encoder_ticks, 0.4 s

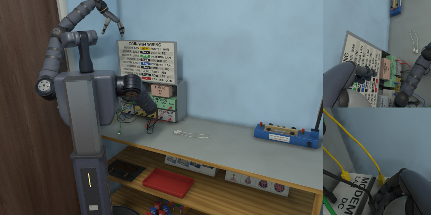R joints 45 17 -41 77 21 -51 -37, 730 -122 898, 61 -36 -71, 51 86 0, 15, tips 16 26 124, 15 69 125, 6 43 71, -10 40 63, -22 40 56. L joints 143 -3 -85 42 -46 96 156, 423 -93 1450, 15 16 -97, -13 98 15, 96, tips 15 12 123, 21 -106 124, 4 -106 125, -13 -107 122, -28 -104 102. Torso joints 702. Base. Camera -1350 -373 1599, 94 -1 -35, -2 -100 -3
2561,2238,1586,2920,2284,1470,1629,15,16,26,124,15,69,125,6,43,71,-10,40,63,-22,40,56,3672,2011,1078,2531,1519,3142,3826,96,15,12,123,21,-106,124,4,-106,125,-13,-107,122,-28,-104,102,702,0,0,2048

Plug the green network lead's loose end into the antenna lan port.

2579,2231,1604,2959,2331,1365,1657,15,16,26,124,15,69,125,6,43,73,-10,41,65,-21,39,59,3672,2011,1078,2531,1519,3142,3826,96,15,12,123,21,-106,124,4,-106,125,-13,-107,122,-28,-104,102,702,0,0,2048
